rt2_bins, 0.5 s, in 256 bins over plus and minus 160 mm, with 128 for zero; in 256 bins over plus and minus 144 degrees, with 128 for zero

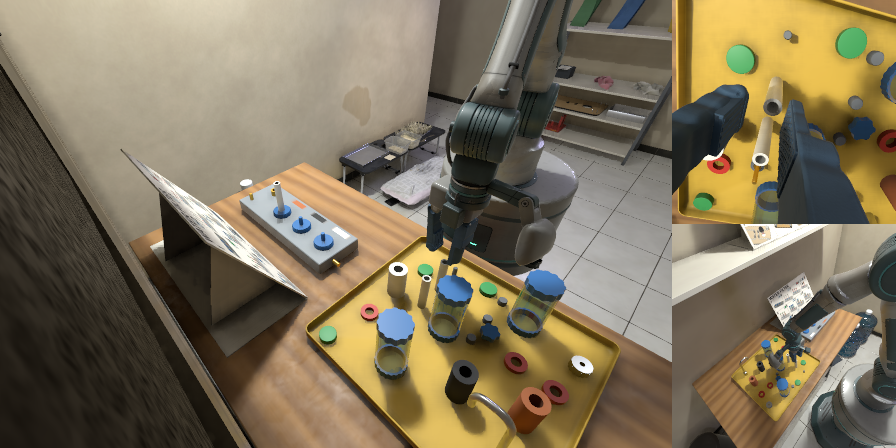R 416 112 114, 0 0 -100, 0 100 0, 30. Base. Camera 857 328 569, -47 -61 -64, -77 63 -4

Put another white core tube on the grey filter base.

0 130 128 97 128 128 128 171 128 128 128
